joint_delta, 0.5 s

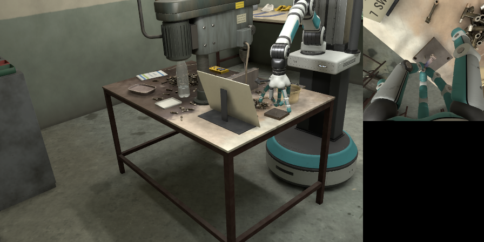R joints -19 47 69 0 63 -153, 691 215 76, 0 0 -100, -99 15 0, 7, tips 0 -12 146, 89 -29 145, 7 9 146, -7 9 146, -100 -32 140. Torso joints 514. Base. Camera 1956 1125 728, -54 -73 -42, -77 63 -9

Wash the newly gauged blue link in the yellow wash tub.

R500500500500500500493t499511494i501499499m494493495r504493496l500500500 B500500500
